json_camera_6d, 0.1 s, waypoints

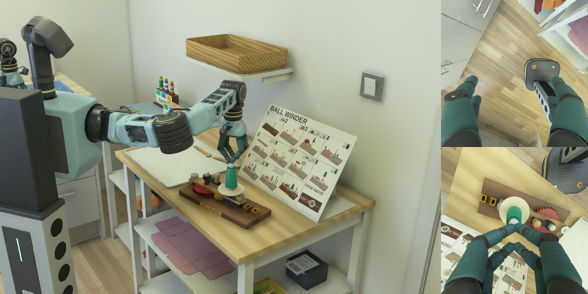R 41 32 1520, 1 92 39, -92 -14 37, 0, tips 18 -5 130, 19 7 131, -19 5 132, -19 -7 131. L -800 -167 1828, 0 92 40, 94 14 -31, 112, tips 19 66 131, 19 -66 131, -19 -66 131, -19 66 131. Base. Camera 1620, 0 -92 -40
{"right": {"position": [0.041, 0.032, 1.520], "rotation": [-0.395, 0.367, -0.842, -0.919, -0.145, 0.367], "gripper": 0.000, "thumb": [0.018, -0.005, 0.130], "index": [0.019, 0.007, 0.131], "middle": [-0.019, 0.005, 0.132], "ring": [-0.019, -0.007, 0.131]}, "left": {"position": [-0.800, -0.167, 1.828], "rotation": [0.342, -0.373, 0.862, 0.940, 0.136, -0.314], "gripper": 0.112, "thumb": [0.019, 0.066, 0.131], "index": [0.019, -0.066, 0.131], "middle": [-0.019, -0.066, 0.131], "ring": [-0.019, 0.066, 0.131]}, "base": [0.000, 0.000, 0.000]}

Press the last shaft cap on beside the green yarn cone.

{"right": {"position": [0.040, 0.047, 1.527], "rotation": [-0.394, 0.365, -0.843, -0.919, -0.158, 0.362], "gripper": 0.000, "thumb": [0.019, 0.023, 0.109], "index": [0.019, -0.034, 0.093], "middle": [-0.019, -0.036, 0.092], "ring": [-0.019, 0.034, 0.093]}, "left": {"position": [-0.800, -0.168, 1.828], "rotation": [0.342, -0.373, 0.863, 0.940, 0.138, -0.313], "gripper": 0.112, "thumb": [0.019, 0.066, 0.131], "index": [0.019, -0.066, 0.131], "middle": [-0.019, -0.066, 0.131], "ring": [-0.019, 0.066, 0.131]}, "base": [0.000, 0.000, 0.000]}
